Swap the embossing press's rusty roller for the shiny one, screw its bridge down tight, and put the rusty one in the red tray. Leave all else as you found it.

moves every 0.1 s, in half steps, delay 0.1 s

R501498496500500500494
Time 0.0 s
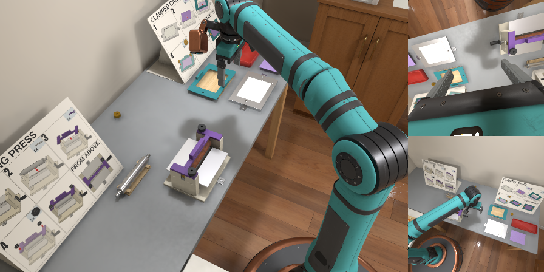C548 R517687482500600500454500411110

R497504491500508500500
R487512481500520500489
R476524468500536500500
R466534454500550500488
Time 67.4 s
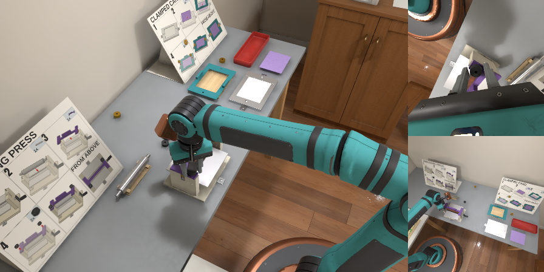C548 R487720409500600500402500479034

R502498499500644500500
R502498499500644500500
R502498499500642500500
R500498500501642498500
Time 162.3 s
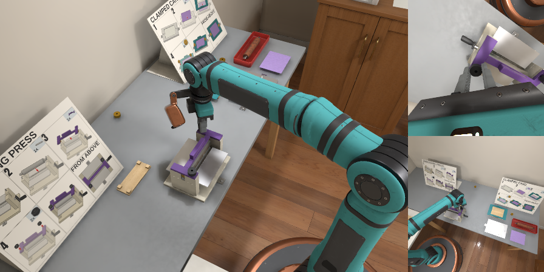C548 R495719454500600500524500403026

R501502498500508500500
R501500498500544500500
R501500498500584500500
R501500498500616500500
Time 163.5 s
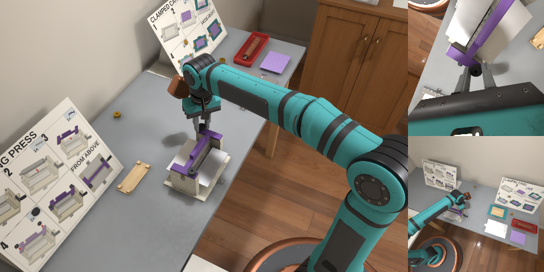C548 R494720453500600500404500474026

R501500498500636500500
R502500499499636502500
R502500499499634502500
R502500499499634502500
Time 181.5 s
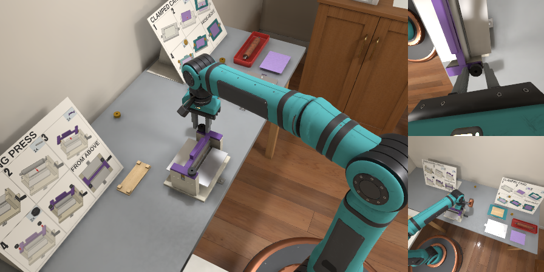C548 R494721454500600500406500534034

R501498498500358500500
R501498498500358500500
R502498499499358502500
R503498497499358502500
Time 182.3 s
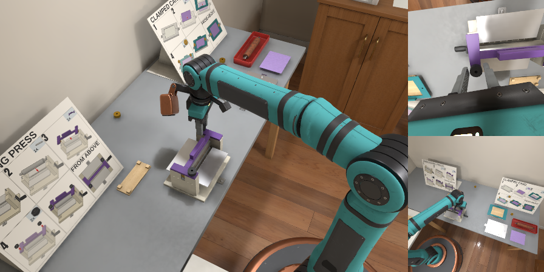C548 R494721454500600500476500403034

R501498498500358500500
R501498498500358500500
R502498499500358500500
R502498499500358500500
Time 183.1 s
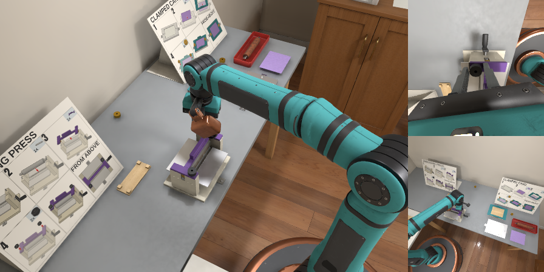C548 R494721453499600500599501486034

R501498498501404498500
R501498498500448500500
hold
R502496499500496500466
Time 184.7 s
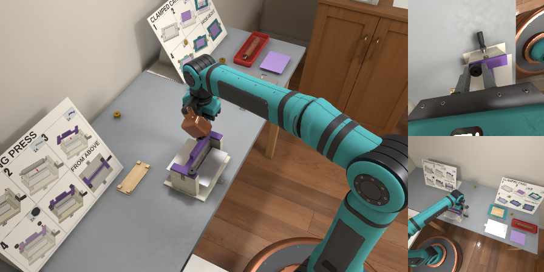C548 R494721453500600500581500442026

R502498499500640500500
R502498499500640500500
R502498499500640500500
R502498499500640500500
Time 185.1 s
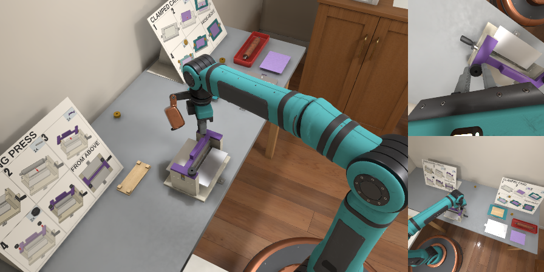C548 R494721454500600500523500403026

R502498499500640500500
R502498499499640502500
R502498499499640502500
R502498499499640502500
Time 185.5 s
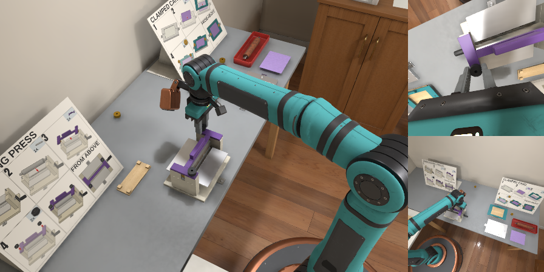C548 R494721454500600500437500423026

R502498499500640500500
R502498499500640500500
R502498499500640500500
R501498498499640502500
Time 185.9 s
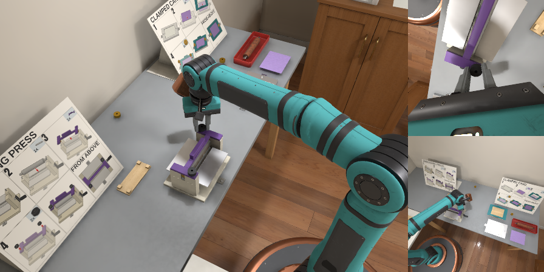C548 R494721454500600500400500493026

R501498498499640502500
R501498498499640502500
R501498498499640502500
R501498498500640500500
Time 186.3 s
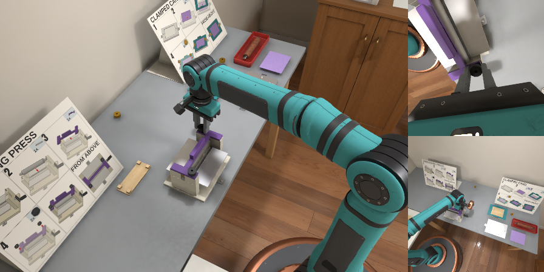C548 R494721454500600500420500561026

R501498498500640500500
R501498498500638500500
R501498498500638500500
R501498498500634500500
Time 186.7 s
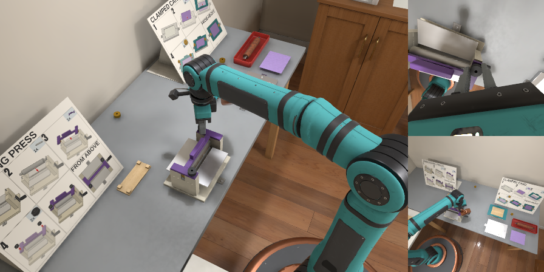C548 R494721454500600500499500600026

R501498498500608500500
R501498498500576500510
R501498498500542500508
hold
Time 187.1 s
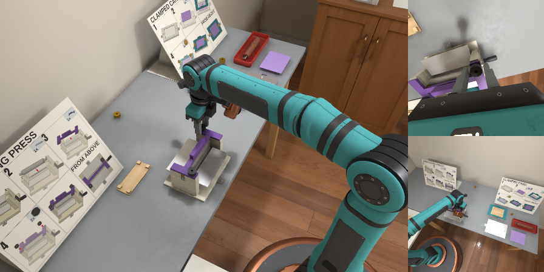C548 R494721453500600500556500583036

hold
hold
hold
R502496499500454500500
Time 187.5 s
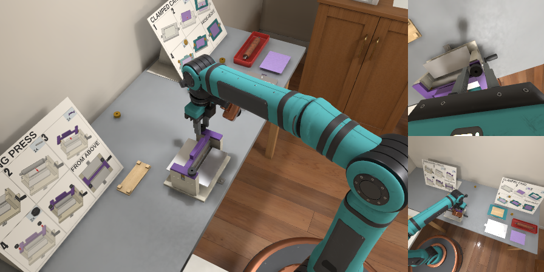C548 R494721453500600500560500580034

R502496499500406500500
R502498499500372500500
R501498498500360500500
R501498498500358500500
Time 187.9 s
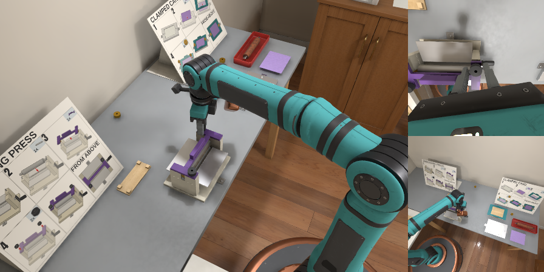C548 R495721454500600500513500599034

R501498498502358501500
R501498498501358502500
R501498496501358502500
R501498498500356500500
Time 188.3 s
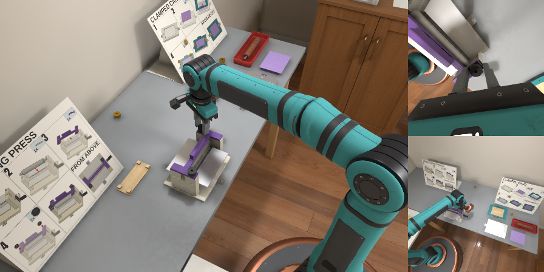C548 R494721454500600500443500582034

R502496499502356501500
R502496499502356501500
R502496499500358500500
R501498498500358500500
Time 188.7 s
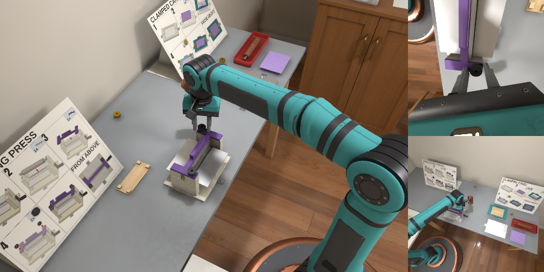C548 R495721454500600500400500503034

R501498498500358500500
R501498498499358502500
R501498498499358502500
R501498498500356500500
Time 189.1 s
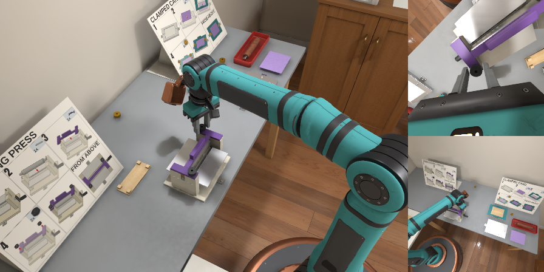C548 R494721454500600500424500436034

R501498498500356500500
R502498499500356500500
R502498499500358500500
R502498499500358500500
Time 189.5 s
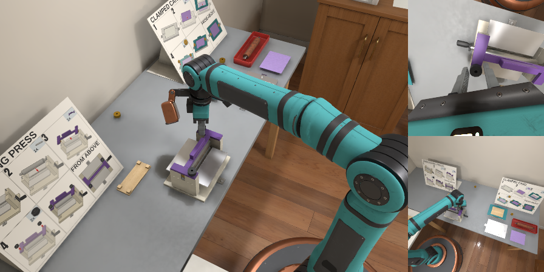C548 R494721453500600500497500400034

R501498498500358500500
R501496498500358500500
R501496498500358500500
R501496498500356500500
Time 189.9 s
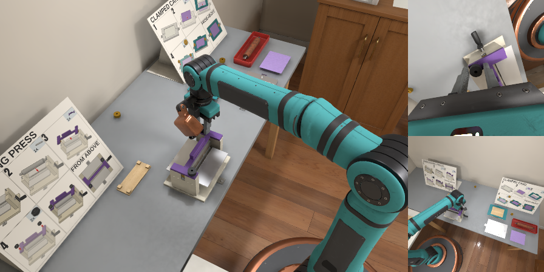C548 R495721454500600500579500438034

R501498498500356500500
R501498498500356500500
R501498498501366498500
R501498498501404498500
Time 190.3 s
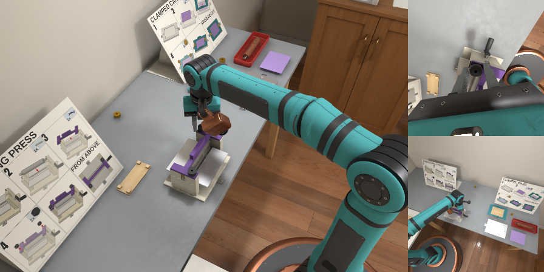C548 R494721453499600500599501517034

hold
R502498499500482500500
R502498499500496500466
hold
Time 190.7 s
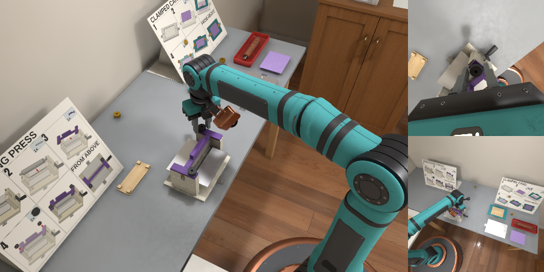C548 R494721454500600500588500547034

hold
hold
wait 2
R501498498500542500500
R501498498500584500500
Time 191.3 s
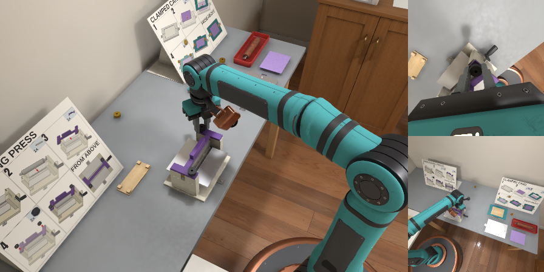C548 R494721453500600500589500546026

R501498498500616500500
R502498499500626500500
R502498499500628500500
R502498499500628500500
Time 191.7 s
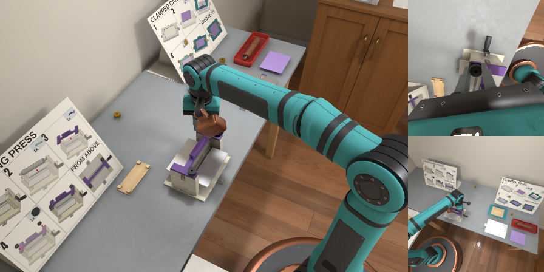C548 R494721453500600500599500484026

R502498499500630500500
R502498499500630500500
R502498499500630500500
R502498499500630500500
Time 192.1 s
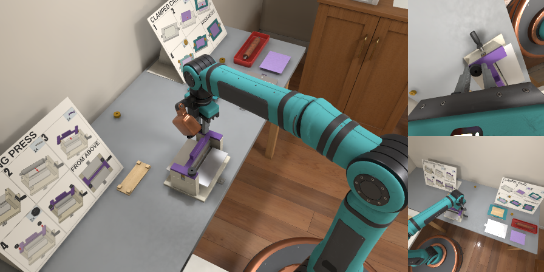C548 R494721453500600500561500420026

R502498499500630500500
R502498499500630500500
R502498499500628500500
R502498499500628500500
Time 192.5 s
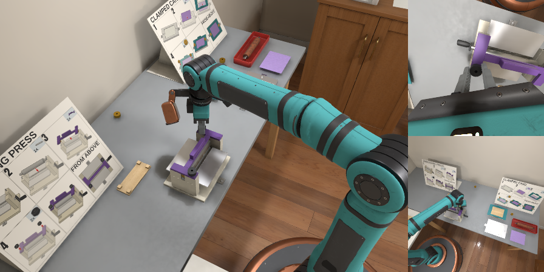C548 R494721454500600500489500401026

R502498499500630500500
R502498499499630502500
R502498499499630502500
R502498499499630502500
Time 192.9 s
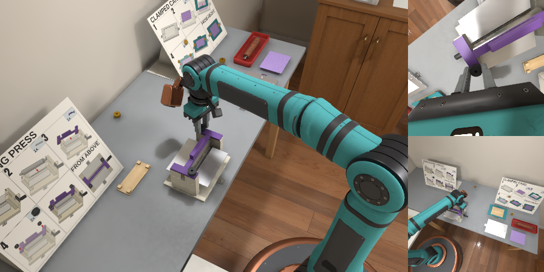C548 R494721454500600500424500435026

R502498499500630500500
R502498499500628500500
R501498498500616500500
R501498498500602500500
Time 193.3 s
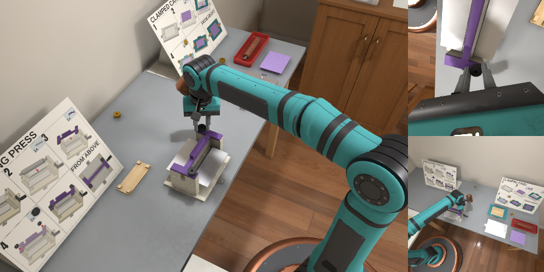C548 R494721454500600500400500504026

R501498498499594502500
R502498499499590502500
R502498499499590502500
R502498499500588500500
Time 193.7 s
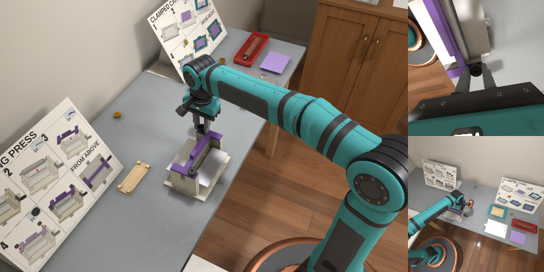C548 R494721454500600500417500556026

R501498498500588500500
R501498498500586500500
R501498498500572500500
R501498498500554500500
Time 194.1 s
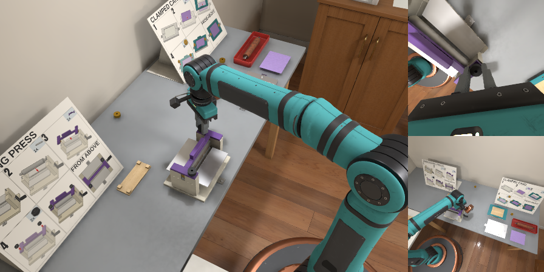C548 R495721454499600500454500589025

R501498498500484500500
hold
hold
hold
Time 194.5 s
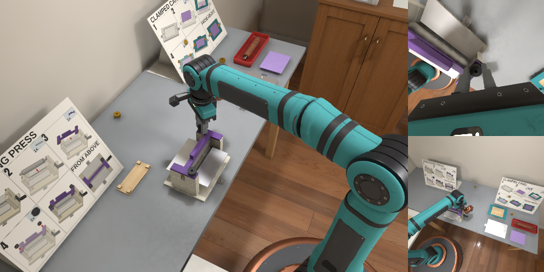C548 R494721454500600500455500589025

hold
R502498499500496500517
hold
hold
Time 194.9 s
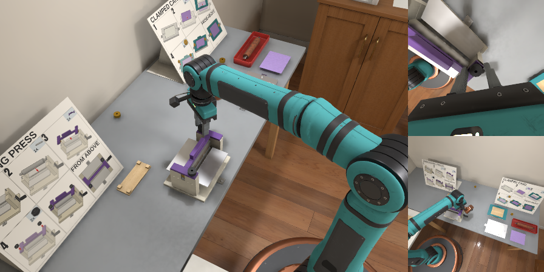C548 R495721454500600500452500588042

hold
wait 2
R501476498502500501500
R501454498504496501507
R504434495514480502500
